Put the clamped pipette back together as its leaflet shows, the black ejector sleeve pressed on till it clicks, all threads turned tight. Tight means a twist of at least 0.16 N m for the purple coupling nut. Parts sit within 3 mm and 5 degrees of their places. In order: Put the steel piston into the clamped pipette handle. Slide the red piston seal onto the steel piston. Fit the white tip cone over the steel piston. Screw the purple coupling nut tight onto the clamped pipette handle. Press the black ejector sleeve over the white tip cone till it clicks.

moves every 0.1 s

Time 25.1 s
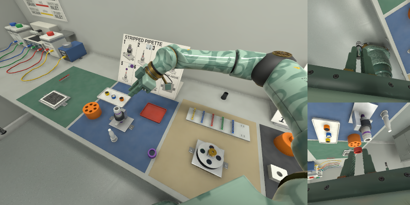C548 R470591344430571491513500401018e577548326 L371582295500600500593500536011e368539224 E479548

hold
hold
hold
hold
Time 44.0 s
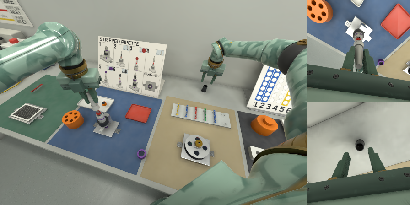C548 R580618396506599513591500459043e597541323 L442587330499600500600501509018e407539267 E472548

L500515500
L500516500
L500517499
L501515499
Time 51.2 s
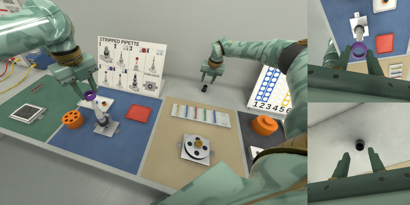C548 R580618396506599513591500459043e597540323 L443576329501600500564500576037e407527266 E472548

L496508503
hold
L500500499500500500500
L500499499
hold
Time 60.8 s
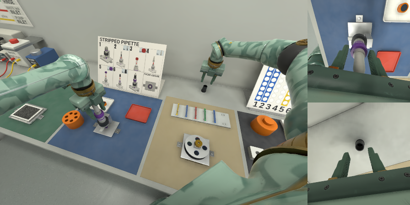C548 R580618396506599513591500459043e596541323 L441605330500600500543500591046e406544267 E472548

hold
L500500500500498500500
L500500500500500500484
hold
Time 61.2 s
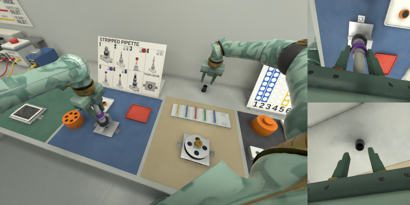C548 R580618396506599513591500459043e596541323 L441605330500600500538500593037e407543267 E472548

hold
hold
L500500499500504500500
L500500499500522500490
L500500499500541499500
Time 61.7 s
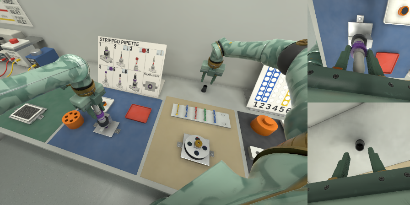C548 R580618396506599513591500459043e596541323 L441605330500600500550500587037e406544267 E472548

L500500499500551499500
L500500499500554500500
L500500499500554500500
L500500499500554500500
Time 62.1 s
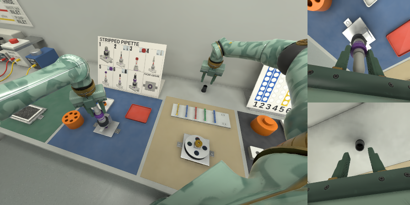C548 R580618396506599513591500459043e596541323 L441605330500600500596500528037e407549267 E472548

L500500499500554500500
L500500499500553500500
L500500499500553500500
L500500499500554500500
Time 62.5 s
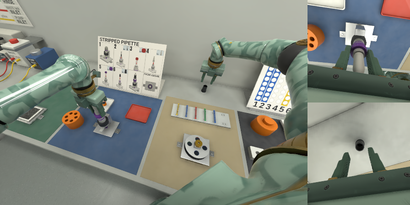C548 R580618396506599513591500459043e596541323 L441606330500600500588500453037e407553266 E472548

L499500499500554500500
L499500499500554500500
L499500499500554500500e504514499
L499500499500553500500
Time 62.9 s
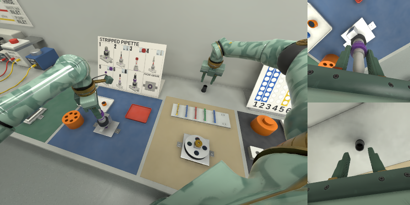C548 R580618396506599513591500459043e596541323 L441606330500600500529500404037e408558266 E472548

L499500499500554500500
L499500499500553500500
L499500499500553500500
L499500500500553500500
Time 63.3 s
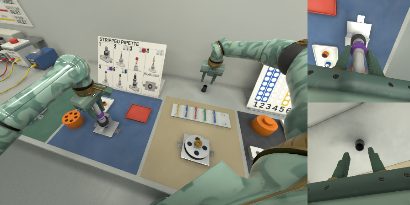C548 R580618396506599513591500459043e596541323 L441605330500600500453500412037e410562265 E472548

L499500500500554500500
L499500500500554500500
L499500500500554500500
L500500500500553499500e507512499
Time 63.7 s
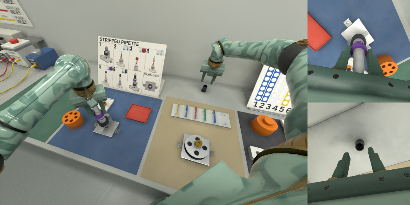C548 R580618396506599513591500459043e596541323 L441606330500600500404500471037e412565265 E472548

L500500500500553499500
L500500500500553500500
L500500500501553499500
L500500500500554499500
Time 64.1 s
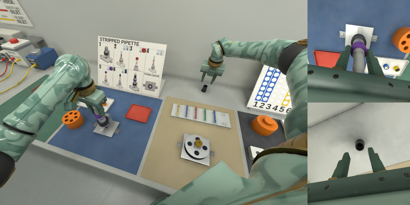C548 R580618396506599513591500459043e596541323 L441605330500600500412500547037e415569265 E472548

L500500500500553499500
L500500500500549500500e509509499
L501500500500532500500
L501500500500512500500
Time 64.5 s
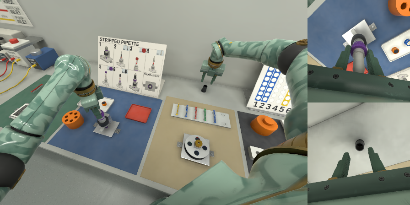C548 R580618396506599513591500459043e596541323 L441606330499600500459500591037e418572265 E472548

hold
hold
L501500500500500500510
L501500500500500499509
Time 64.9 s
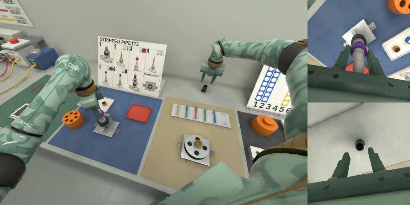C548 R580618396506599513591500459043e596541323 L441606330499600500461500592047e418572265 E472548

hold
L500500499500500500500
L500500499500496500500
L500500499500477500500
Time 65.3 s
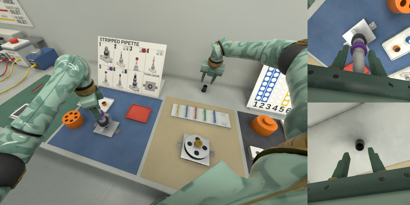C548 R580618396506599513591500459043e596541323 L441606330500600500459500591046e418572265 E472548

L500500499500456501500
L499500500500447501500
L499500500500445500500
L500500499500443500500
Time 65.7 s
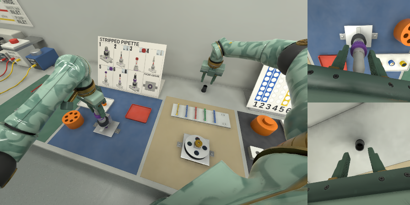C548 R580618396506599513591500459043e596541323 L441606330500600500409500542046e414569265 E472548

L500500499500443500500e495493501
L500500500500444500500
L500500500500445500500
L500500499500444500500
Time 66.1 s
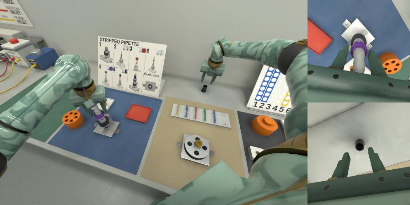C548 R580618396506599513591500459043e596541323 L441606330500600500407500462046e412565265 E472548

L500500499500444500500
L499500500500444500500
L500500500500444500500
L500500500499444500500
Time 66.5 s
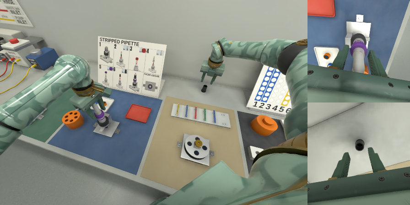C548 R580618396506599513591500459043e596541323 L441606330500600500465500406046e410561266 E472548

L500500500500445500500
L500500499500444500500e497494501
L500500499500444500500
L499500500500444500500
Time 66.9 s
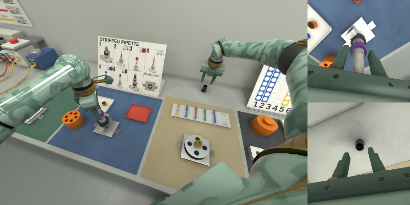C548 R580618396506599513591500459043e597541323 L441605330500600500545500410046e408557266 E472548

L499500500500444500500
L500500499500443500500
L501500499500444500500
L500500500499444500500
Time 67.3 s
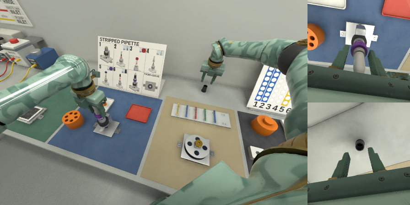C548 R580618396506599513591500459043e597541323 L441605330500600501596500472046e407552266 E472548

L500500500499444500500
L500500500500445500500
L500500499500444500500
L500500499500444500500
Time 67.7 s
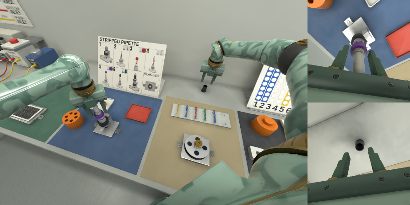C548 R580618396506599513591500459043e596541323 L441605330500600500586500551046e406547267 E472548

L499500500500443501500
L500500500500444501500
L500500500500449500500
L500500499500467500500
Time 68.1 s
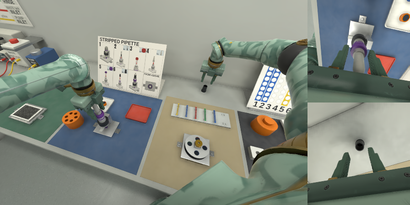C548 R580618396506599513591500459043e596541323 L441605330500600500523500597046e407542267 E472548

L500500499500487500500
L500500500
L500500500500500500484
hold
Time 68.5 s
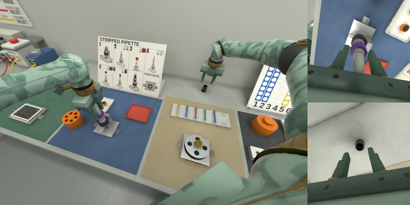C548 R580618396506599513591500459043e597541323 L441605330500600500511500599038e407541267 E472548

hold
hold
L500500499500504500500
L500500499500523500490
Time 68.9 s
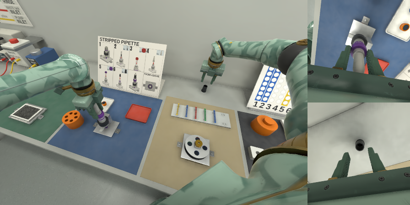C548 R580618396506599513591500459043e597541323 L441605330500600500517500599037e407541267 E472548

L500500499500544499500
L500500499500555499500
L501500499500556499500
L500500499500556499500
